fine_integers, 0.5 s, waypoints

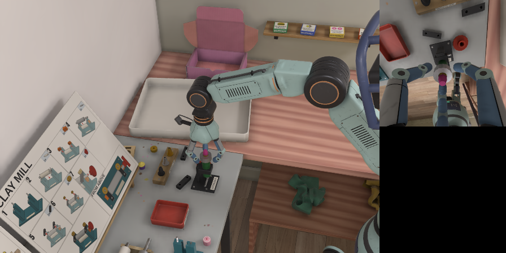R 534 98 134, 0 0 -100, -47 -88 0, 50, tips 0 -33 147, 28 16 146, -29 16 146. Base. Camera -33 1001 1196, 42 -62 -66, -86 -51 -7
53358,9786,13415,-30477,7618,-75,4953,0,-3257,14694,2834,1646,14607,-2860,1637,14625,0,0,0

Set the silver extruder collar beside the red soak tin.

53339,9757,13433,-26004,17551,-92,3211,0,-2170,14690,2120,1214,14686,-2084,1191,14705,8,0,-1
